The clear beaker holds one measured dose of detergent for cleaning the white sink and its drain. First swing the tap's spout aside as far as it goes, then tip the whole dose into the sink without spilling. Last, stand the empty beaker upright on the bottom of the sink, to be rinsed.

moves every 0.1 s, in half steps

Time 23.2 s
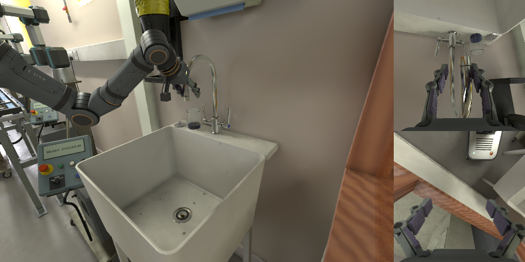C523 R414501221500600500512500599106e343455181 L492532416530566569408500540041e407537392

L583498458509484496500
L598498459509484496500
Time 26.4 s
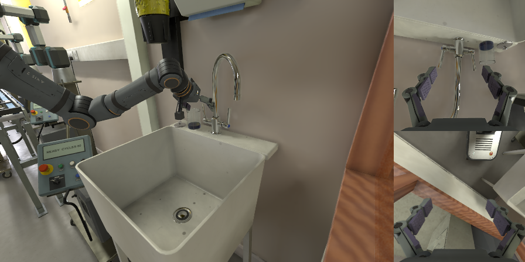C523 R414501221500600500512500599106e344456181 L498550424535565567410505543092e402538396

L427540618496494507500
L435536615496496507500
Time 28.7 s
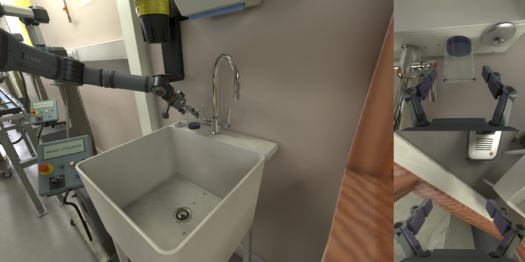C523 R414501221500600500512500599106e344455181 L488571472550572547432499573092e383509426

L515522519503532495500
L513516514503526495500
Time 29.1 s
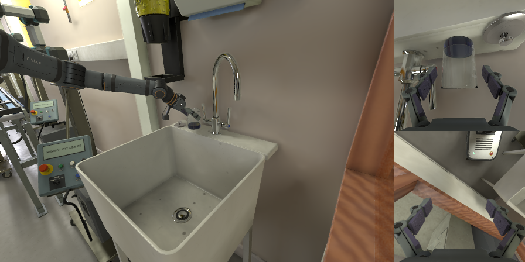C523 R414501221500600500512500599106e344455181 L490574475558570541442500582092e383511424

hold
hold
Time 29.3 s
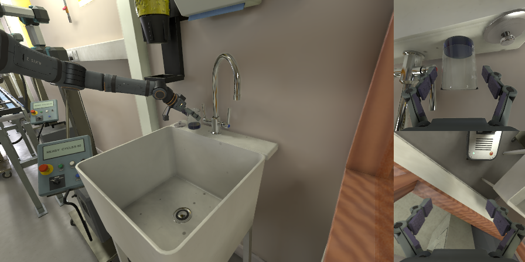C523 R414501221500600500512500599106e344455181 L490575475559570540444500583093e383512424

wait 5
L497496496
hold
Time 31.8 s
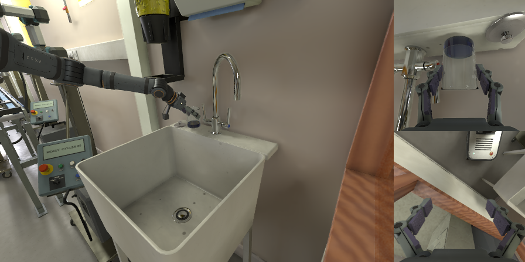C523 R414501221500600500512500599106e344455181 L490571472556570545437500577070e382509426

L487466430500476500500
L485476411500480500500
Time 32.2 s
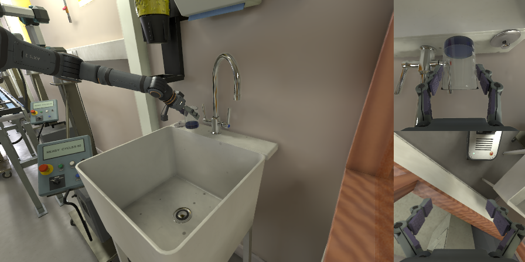C523 R414501221500600500512500599106e344455181 L488568458550570551429500570070e381504427

L474520385
L473532391
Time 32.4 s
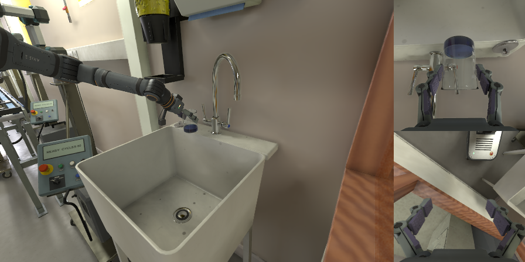C523 R414501221500600500512500599106e344455181 L486569450549570552428500569070e380506427

L473540400500502500500
L476540416
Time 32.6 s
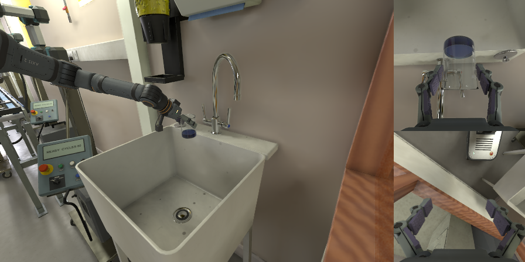C523 R414501221500600500512500599106e344455181 L484573442550570552428500569070e379511425

L481538429500504500500
L485530447
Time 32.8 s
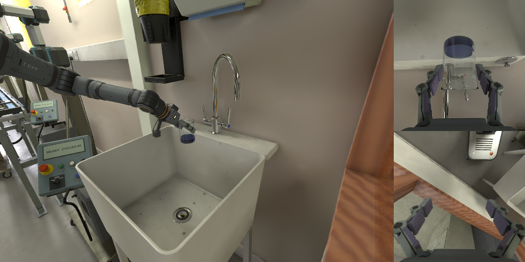C523 R414501221500600500512500599106e344455181 L483576437550570552428500570070e377516423

L488520462498504499500
L491510477
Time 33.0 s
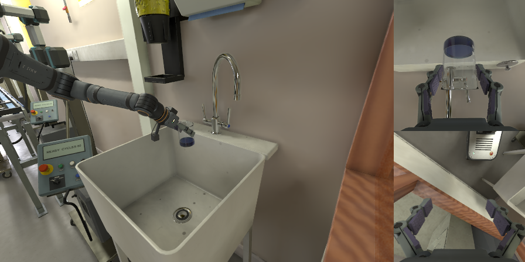C523 R414501221500600500512500599106e344455181 L482578434551570551429500570070e376520421

hold
hold
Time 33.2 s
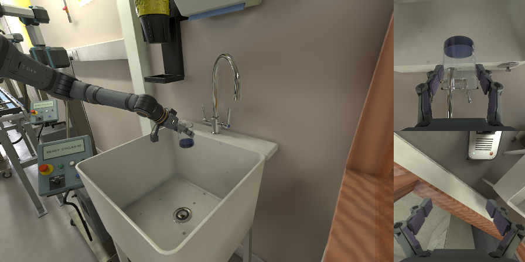C523 R414501221500600500512500599106e344455181 L482578433551570550429500571070e375520421

hold
hold
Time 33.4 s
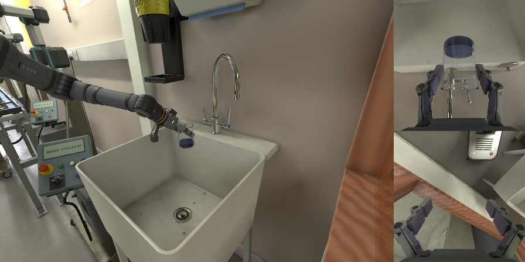C523 R414501221500600500512500599106e344455181 L482578433551570550429500571070e375520421

L494506495503502504500
L489516487506506510500
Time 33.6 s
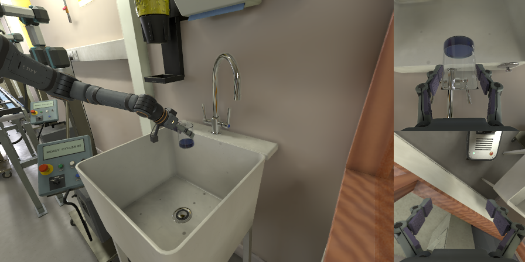C523 R414501221500600500512500599106e344455181 L482579433551570550430499571070e375520421

L482532479511510517500
L475546471516516526500
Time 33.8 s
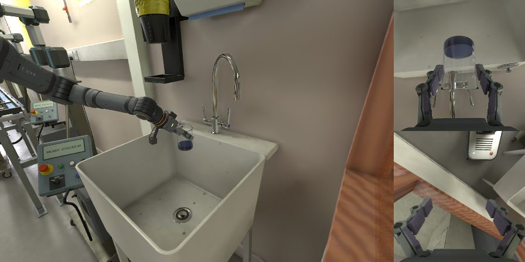C523 R414501221500600500512500599106e344455181 L480582431549571551432494573070e375523419

L467562465522520536500
L462574460526524545500
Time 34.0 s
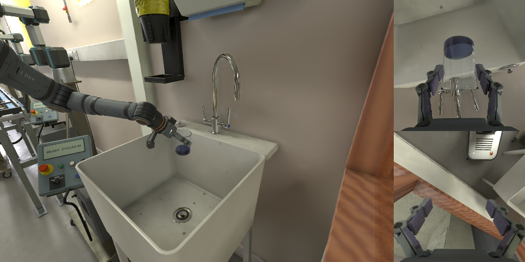C523 R414501221500600500512500599106e344455181 L478587429544572553437483576070e374529415

L460578456530526551500
L461574457531526557500
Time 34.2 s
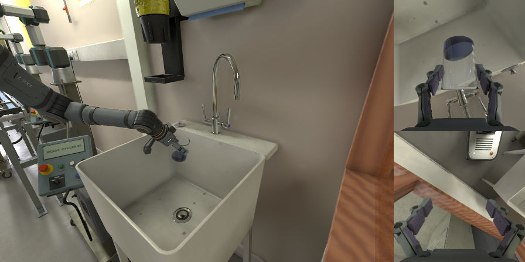C523 R414501221500600500512500599106e344455181 L475593426538574556446469578070e374537408

L462568460530526559500
L463564463529526560500
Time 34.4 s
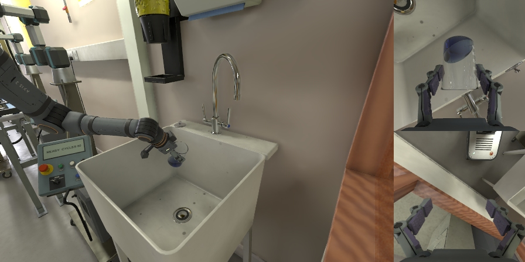C523 R414501221500600500512500599106e344455181 L472598423530574560458454578070e375543400

L463558463529526560500
L467552465528524560500
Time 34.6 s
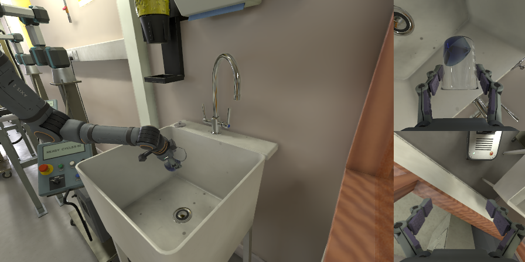C523 R414501221500600500512500599106e344455181 L470602421524574563468445577070e376548392

L469546468526524559500
L473540470523522555500
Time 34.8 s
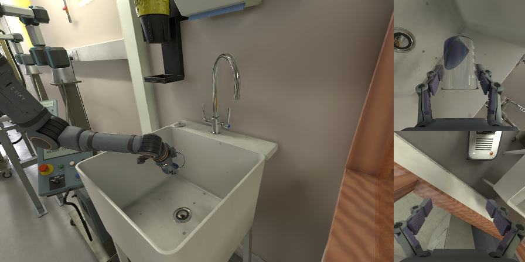C523 R414501221500600500512500599106e344455181 L468606418517572567482435574070e378551385

L475534474521520551500
L479528475521518547500
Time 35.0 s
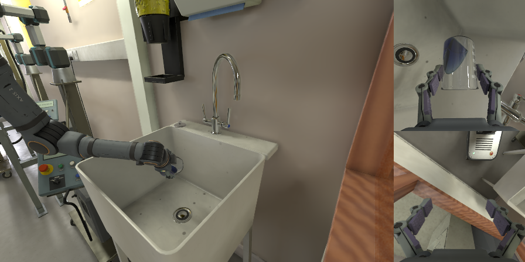C523 R414501221500600500512500599106e344455181 L465610415509570571500428570070e381552380

L484522478518516543500
L486518479519516541500
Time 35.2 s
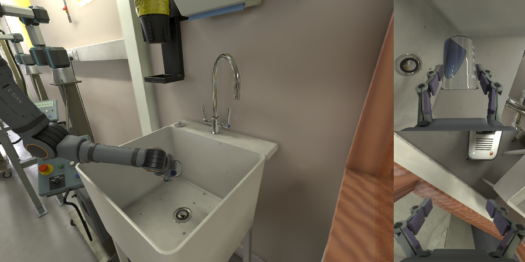C523 R414501221500600500512500599106e344455181 L464612414504566575512426566070e383553376

L491512482516514538500
L494510486517512536500
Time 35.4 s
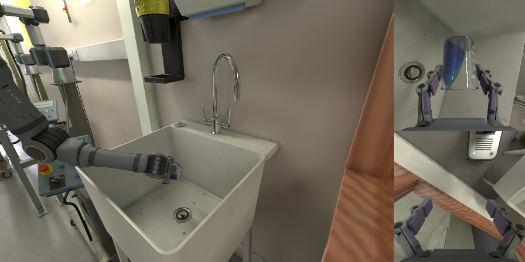C523 R414501221500600500512500599106e344455181 L464613412500563578522424561070e385554372

L498504490519512533500
L500502491519510533500
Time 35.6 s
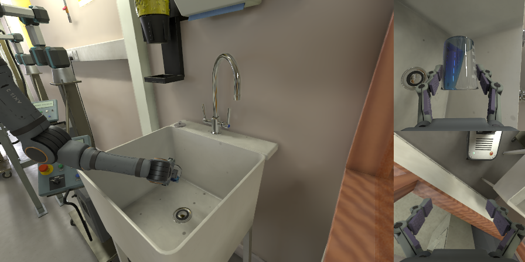C523 R414501221500600500512500599106e344455181 L464614412497559581531424557070e388554369

L504498493520510531500
L505496494520510531500
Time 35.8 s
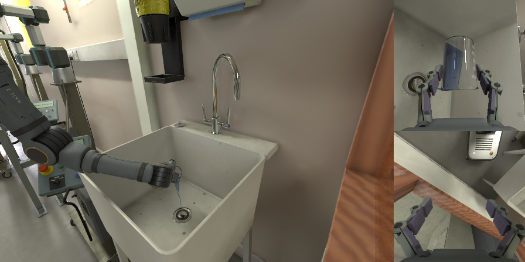C523 R414501221500600500512500599106e344455181 L464614411494554584539424552070e391553366

L507492495521510529500
L507492495519510528500
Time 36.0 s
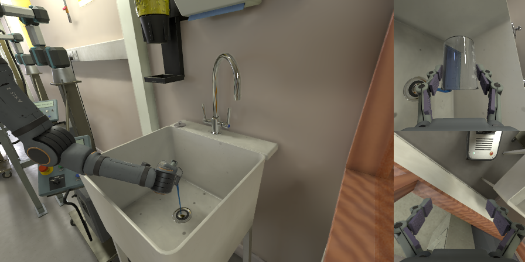C523 R414501221500600500512500599106e344455181 L465614411492548587546424546070e394553364

L507490495519510528500
L507488495521510529500
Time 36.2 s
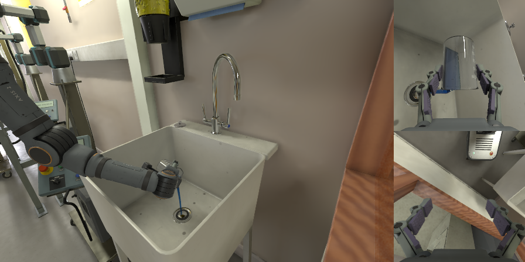C523 R414501221500600500512500599106e344455181 L465613410491543590553426541069e397552362

L507486495521512529500
L507484495521512529500
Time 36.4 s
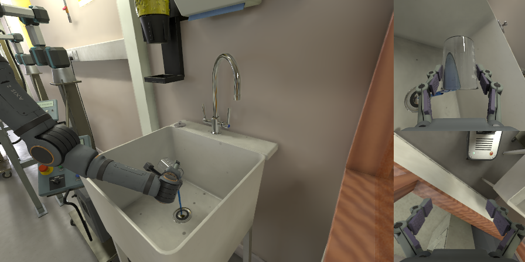C523 R414501221500600500512500599106e344455181 L466612410491537592560428535069e400551361

L507484495521512529500
L509482496520510526500
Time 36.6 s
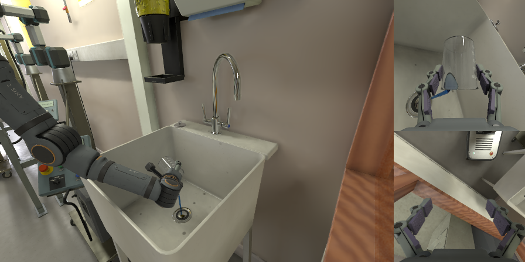C523 R414501221500600500512500599106e344455181 L467611409491531595567431529069e402549359

L505484498518508523500
L505488498513506518500
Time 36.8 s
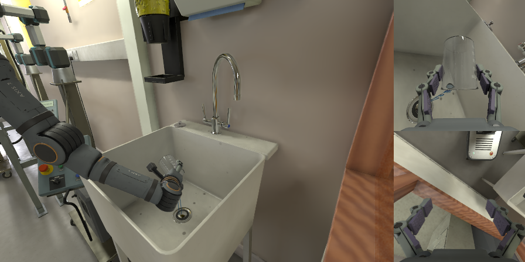C523 R414501221500600500512500599106e344455181 L467610409491526596571434524069e405548358

L503492499509504514500
hold
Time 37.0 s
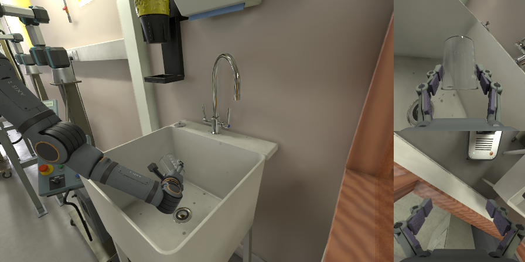C523 R414501221500600500512500599106e344455181 L468609409492523597574436522069e407547357

hold
hold
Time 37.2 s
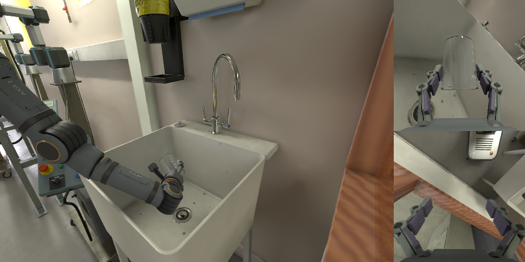C523 R414501221500600500512500599106e344455181 L468609409492523597575437521069e408546357

hold
hold
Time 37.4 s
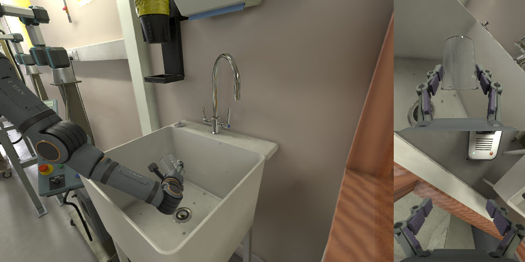C523 R414501221500600500512500599106e344455181 L468609409492523597575437521069e408546357

hold
L496498503
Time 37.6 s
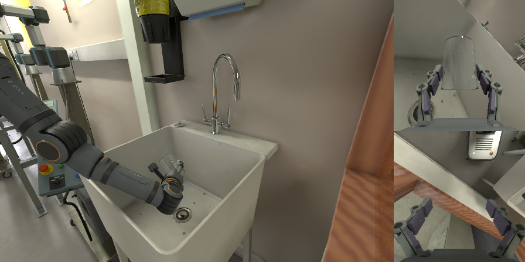C523 R414501221500600500512500599106e344455181 L468609409492523597575437521069e408546357

L498498504
hold
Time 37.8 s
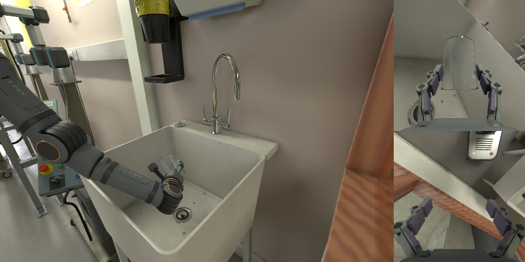C523 R414501221500600500512500599106e344455181 L468609409492523597575437521069e408547357

L498498504
hold
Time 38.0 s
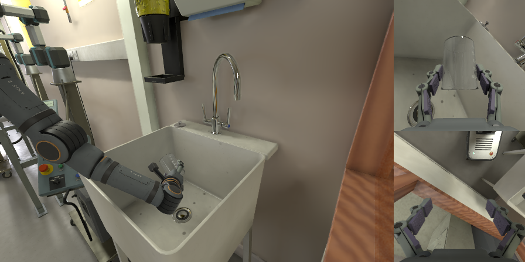C523 R414501221500600500512500599106e344455181 L468609409492523597575437521069e408546357

hold
hold
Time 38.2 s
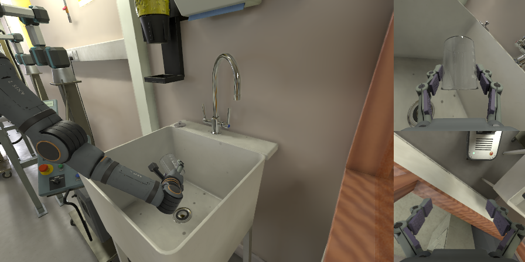C523 R414501221500600500512500599106e344455181 L468609409492523597575437521069e408546357

L495500504499498493500
L495504509496496482500
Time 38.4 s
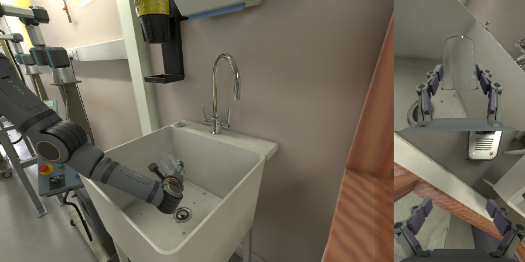C523 R414501221500600500512500599106e344455181 L468609409491523597574436522069e408546357

L492510516492492469500
L490516524487488455500
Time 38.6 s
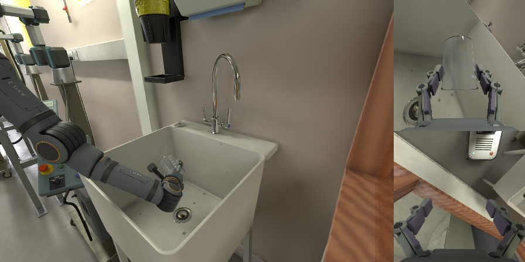C523 R414501221500600500512500599106e344455181 L468610410492525596570432524069e407547358

L489522530482484443500
L490526533479482433500
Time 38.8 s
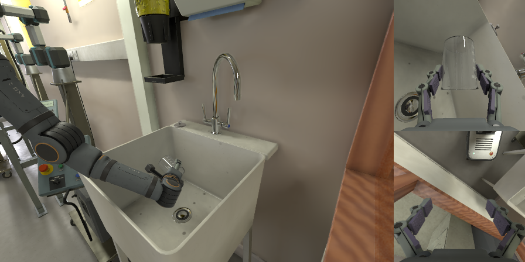C523 R414501221500600500512500599106e344455181 L467612413492532594555422531069e404549360

L492528532475482426500
L492528532474480425500
